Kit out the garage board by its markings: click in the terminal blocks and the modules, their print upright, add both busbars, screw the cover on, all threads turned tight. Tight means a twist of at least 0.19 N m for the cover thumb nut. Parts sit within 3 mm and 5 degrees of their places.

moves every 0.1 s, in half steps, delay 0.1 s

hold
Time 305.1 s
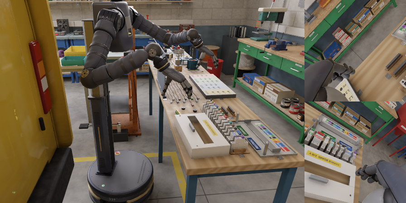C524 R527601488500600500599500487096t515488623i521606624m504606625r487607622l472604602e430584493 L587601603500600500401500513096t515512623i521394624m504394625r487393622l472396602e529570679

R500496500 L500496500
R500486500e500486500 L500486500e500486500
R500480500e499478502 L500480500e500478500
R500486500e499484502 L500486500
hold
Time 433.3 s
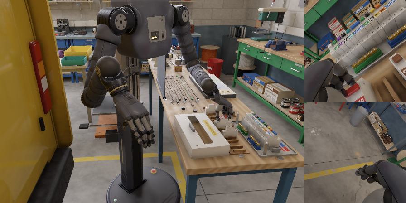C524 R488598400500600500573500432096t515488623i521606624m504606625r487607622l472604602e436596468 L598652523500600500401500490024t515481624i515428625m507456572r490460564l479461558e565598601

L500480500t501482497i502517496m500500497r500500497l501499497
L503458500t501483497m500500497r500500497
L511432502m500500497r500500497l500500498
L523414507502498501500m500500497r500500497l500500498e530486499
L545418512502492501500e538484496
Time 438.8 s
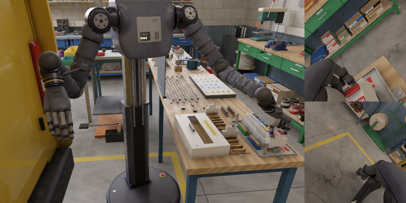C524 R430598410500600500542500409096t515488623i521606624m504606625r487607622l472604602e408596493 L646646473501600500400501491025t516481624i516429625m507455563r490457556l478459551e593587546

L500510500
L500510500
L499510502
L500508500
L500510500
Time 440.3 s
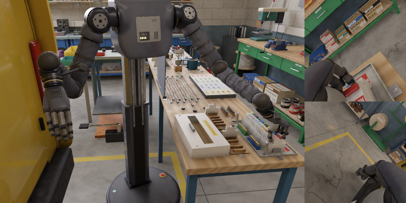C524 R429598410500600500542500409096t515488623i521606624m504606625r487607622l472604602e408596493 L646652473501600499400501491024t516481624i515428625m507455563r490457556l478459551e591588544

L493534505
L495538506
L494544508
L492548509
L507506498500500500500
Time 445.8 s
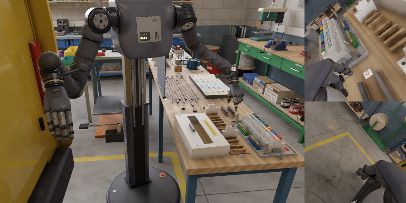C524 R430598410500600500542500409096t515488623i521606624m504606625r487607622l472604602e408596493 L626656571500600500490500599072t515512623i515395624m506457574r490460566l479461559e565569625

hold
hold
hold
hold
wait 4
L497508503t500495502i500511502
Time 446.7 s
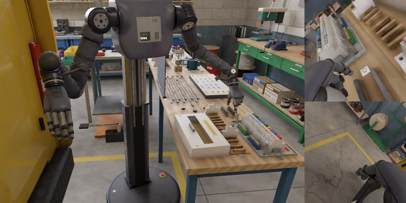C524 R430598410500600500542500409096t515488623i521606624m504606625r487607622l472604602e408596493 L627658571500600500490500599072t515512623i515395624m506457574r490460566l479461559e566570624

L496516505t500488502
L497512503t500489501i500509501
L500504500t500489500i500506500
L500502500t500499501i499505501
Lt500494502i500512502m500500497r500500498l500500498
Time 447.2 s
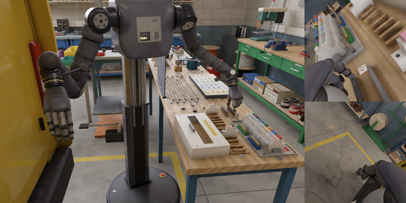C524 R430598410500600500542500409096t515488623i521606624m504606625r487607622l472604602e408596493 L626660572500600500490500599058t515504625i515404625m506457574r490460566l479461559e565572623

Lt500488502i500520502r500500497
Lt500484503m500500497l501500497
L499498502t500483503i501517501m500500497r500500497
L500480500m500500497r500500497l501499498
L503458497m500500497l500500498
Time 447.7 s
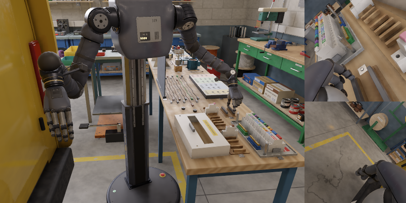C524 R430598410500600500542500409096t515488623i521606624m504606625r487607622l472604602e408596493 L626660572500600500490500599058t515505625i515407626m506457570r490460562l479461556e565572623

L507432482m500500497r500500497l500500498
L513418464e514470515
L522428440m500500497r500499497l500499498e524490497
L531452421e542502481
L537474408m500500497r499499498l500499498
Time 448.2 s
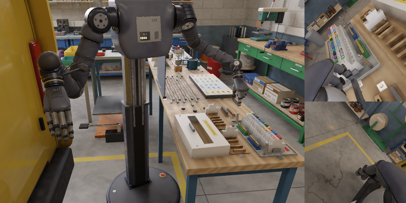C524 R430598410500600500542500409096t515488623i521606624m504606625r487607622l472604602e408596493 L630642562501600500490500599058t515505625i515407626m506456566r491459558l479460553e568565626

L538490403
L538496403
L536498402m500499499r500499499l500499499
L536498402
L536498402500500500500
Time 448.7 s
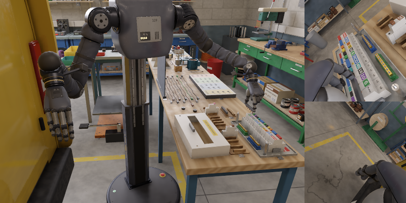C524 R430598410500600500542500409096t515488623i521606624m504606625r487607622l472604602e408596493 L640640535500600500490500599059t515505625i515407626m506456563r490458557l478459551e585569614

L535498404
L537498405
L536498402
L536500402
L530510407
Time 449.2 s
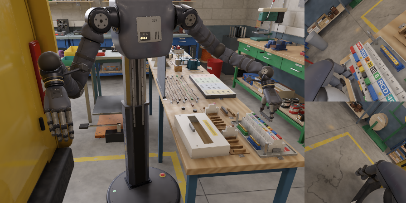C524 R430598410500600500542500409096t515488623i521606624m504606625r487607622l472604602e408596493 L651640509500600501490499599059t515505625i515407626m506456563r490458556l478458551e599573593

L520522415
L506532444
L494534476
L491522495
hold
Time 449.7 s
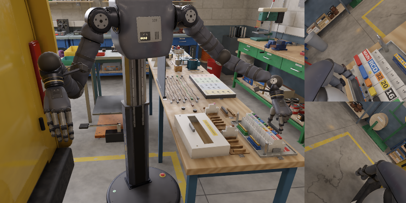C524 R430599410500600500542500409096t515488623i521606624m504606625r487607622l472604602e408596493 L653647493499600501490499599059t515505625i515407626m506456563r490458556l478458551e602579573

hold
L500500500
hold
L496502499
L493504499498500499500
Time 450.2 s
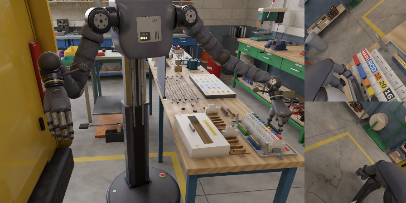C524 R430598410500600500542500409096t515488623i521606624m504606625r487607622l472604602e408596493 L653648493500600500490500599059t515505625i515407626m506456563r490458556l478458551e601579573

L494508500
L497510500
L500512500
L500512500
L500512500
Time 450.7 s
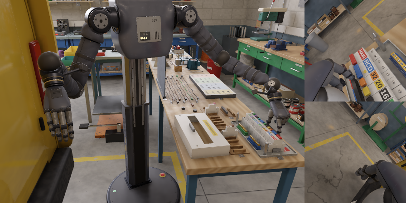C524 R430598410500600500542500409096t515488623i521606624m504606625r487607622l472604602e408596493 L652650493500600500490500599059t515505625i515407626m506456563r490458556l478458551e600580573

L500510500
L500508500
L500506500
hold
L500506500
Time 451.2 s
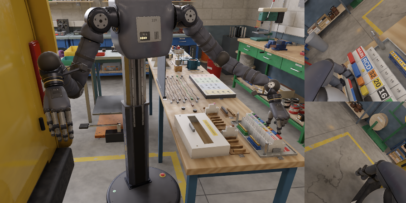C524 R430598410500600500542500409096t515488623i521606624m504606625r487607622l472604602e408596493 L652652493501600500490500599059t515505625i515407626m506456563r490458556l478458551e600581571

hold
Lt500488502i500512501r500499500
L500502500t500497501i500503501r500499500
L501498498t500501500i500499500r500501500
L503496500t500502499i500498500r500501500
L502494501t500502499i500497500
L500490500i500495500m500500501
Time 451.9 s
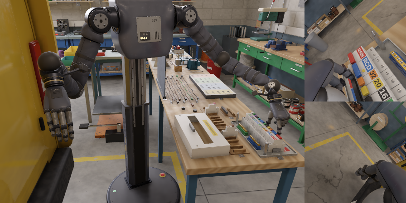C524 R430598410500600500542500409096t515488623i521606624m504606625r487607622l472604602e408596493 L652651493500600500490500599062t515507624i515405626m506456563r490458556l478458551e600581572

L500484500t500503499i500491498m500501505r500502503l500501501
L499464502t500503499m500500506r500501506l501502505
L495444509m500500506l500502504
L486432532t500502500m500500506r500500503l501502504
L474432554i500499500m500501505r500500502l501502503
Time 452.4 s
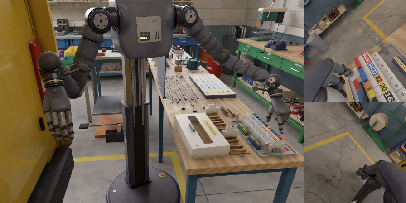C524 R430598410500600500542500409096t515488623i521606624m504606625r487607622l472604602e408596493 L652643494501600500490500599070t515511623i515395624m506456569r490460561l479460555e602578576

L463456577r500500502
L457488590m500500502r500500502l500500502
L455510596r500500502
L455518596r500500502
L453522594l500499501
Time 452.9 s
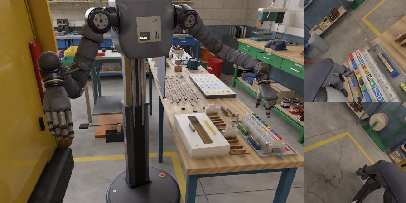C524 R430598410500600500542500409096t515488623i521606624m504606625r487607622l472604602e408596493 L642635514501600499490501599071t514512623i515396624m506457574r490460564l479462558e597570601

L455522596
L455522596
L455522596l500500501
L456522594
L455522593
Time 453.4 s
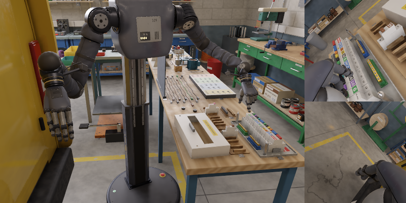C524 R430598410500600500542500409096t515488623i521606624m504606625r487607622l472604602e408596493 L630640541501600499490501599071t515512623i515396624m506456574r490460566l479461559e579567620

L455522593e418502535
L456526591e414512524
L460542581e430514511
L468558565
L483558538
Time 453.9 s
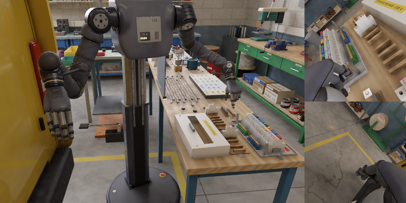C524 R430598410500600500542500409096t515488623i521606624m504606625r487607622l472604602e408596493 L617648566501600500490501599071t515512623i515396624m506456574r490460566l478461560e557567628

L494548513
L500526500
hold
L500500500
hold
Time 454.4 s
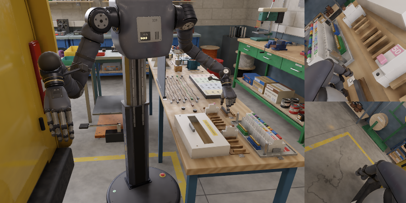C524 R430598410500600500542500409096t515488623i521606624m504606625r487607622l472604602e408596493 L615658570501600500490500599070t515512623i515396624m506456574r490460566l478461560e554572626

hold
hold
hold
hold
hold
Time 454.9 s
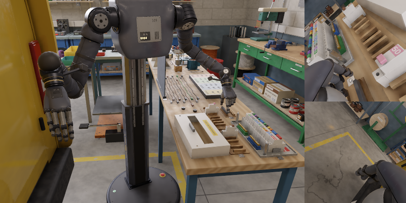C524 R430598410500600500542500409096t515488623i521606624m504606625r487607622l472604602e408596493 L615658570501600500490500599070t515512623i515396624m506456574r490460566l478461560e555572626

hold
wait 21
L497488500
L496482499500500503500
L497496500
L498512499
